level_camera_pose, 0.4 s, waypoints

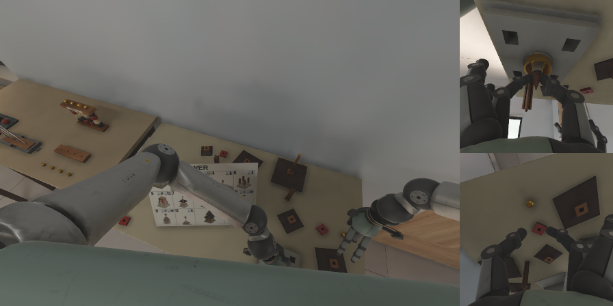R 441 734 168, 0 100 0, -48 0 -88, 32, tips 0 -26 145, 23 103 129, 0 24 146, -23 103 129. L 175 774 51, 39 91 -17, 34 3 94, 9, tips 0 15 145, 23 -82 143, 0 -12 147, -23 -82 143. Base. Camera 848, 0 82 57, 100 0 0
R610684292500600500452500412032t500500500i500500500m500500500r500500500 L544694263539591483534503594009t500500500i500500500m500500500r500500500 B500500500

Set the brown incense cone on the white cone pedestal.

R610683292500600500452500412032i500501500 L544694263539590483534503594000t500495498m500509496
